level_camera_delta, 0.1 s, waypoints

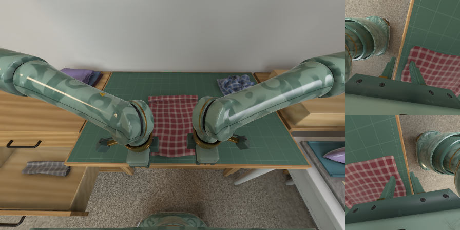R 84 407 162, 0 100 5, -1 5 -100, 38. L -82 410 155, 0 100 5, 1 -5 100, 38. Base. Head 0 52. Camera 1281, 0 78 62, 100 0 0

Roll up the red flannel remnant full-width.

R501500500500500500500 L500500500 B518498500 E500500
